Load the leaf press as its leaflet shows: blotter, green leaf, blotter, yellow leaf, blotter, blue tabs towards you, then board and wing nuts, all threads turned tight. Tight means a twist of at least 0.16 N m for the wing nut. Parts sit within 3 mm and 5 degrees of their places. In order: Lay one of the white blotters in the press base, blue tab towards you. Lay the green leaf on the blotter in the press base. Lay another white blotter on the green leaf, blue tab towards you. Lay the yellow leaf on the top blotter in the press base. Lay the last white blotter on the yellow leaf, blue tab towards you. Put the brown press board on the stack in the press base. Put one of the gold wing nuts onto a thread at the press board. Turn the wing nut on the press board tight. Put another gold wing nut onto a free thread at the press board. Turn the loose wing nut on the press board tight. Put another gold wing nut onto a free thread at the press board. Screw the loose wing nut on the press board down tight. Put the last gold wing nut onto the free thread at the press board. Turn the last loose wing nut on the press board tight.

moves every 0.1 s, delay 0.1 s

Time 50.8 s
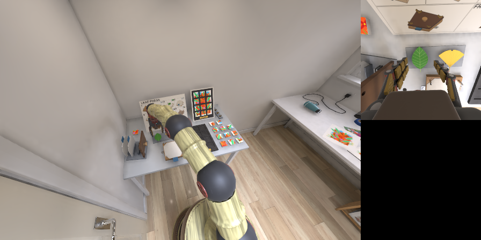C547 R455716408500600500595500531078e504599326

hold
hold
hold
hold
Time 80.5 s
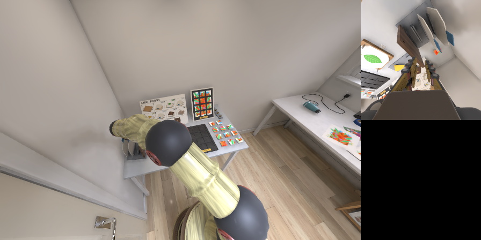C547 R425682377498587549406482529024e498567288

R472495495507476489500
R482496496504485493500
R492497497502493497500
hold
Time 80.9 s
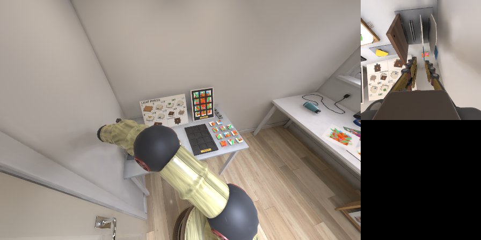C547 R413681375495583555400499492024e492569286

hold
R502498499
hold
hold
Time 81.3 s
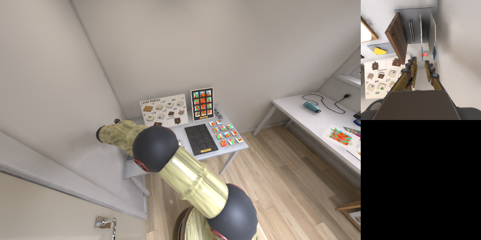C547 R412681375494583556400500490024e492569286

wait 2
R500501499
R498505499
R497511498
R497516498
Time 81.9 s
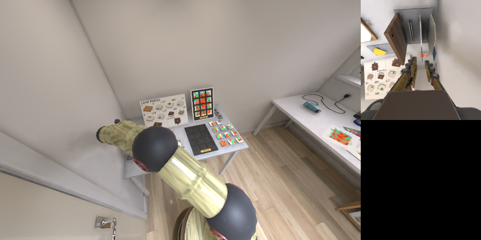C547 R411682375494583556400500490024e491570287

R499516499
R500514499
R501508499
R501504498
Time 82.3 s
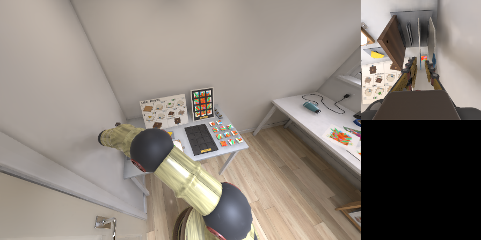C547 R410689375495583555400500491024e488574288

hold
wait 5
R502498499500500500476
hold
hold
